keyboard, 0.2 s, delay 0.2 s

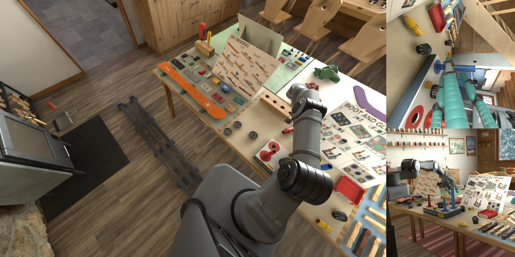R 629 669 222, 26 40 -88, 65 -75 -14, 48. Base. Camera 825, 0 90 44, 100 0 0

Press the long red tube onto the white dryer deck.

> d4 f1 w15 i8 e6 l8
